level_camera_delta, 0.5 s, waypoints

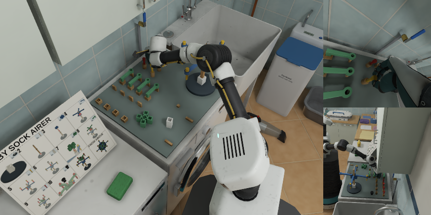R -52 948 1031, 9 100 3, -37 1 93, 8, tips 15 35 124, 24 60 126, 6 55 125, -10 40 60, -21 40 54. Base. Camera 1901, 0 79 62, 100 0 0

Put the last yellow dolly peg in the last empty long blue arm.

R521436490500500500492t502509497i498493497m500499500r500501497l500501497
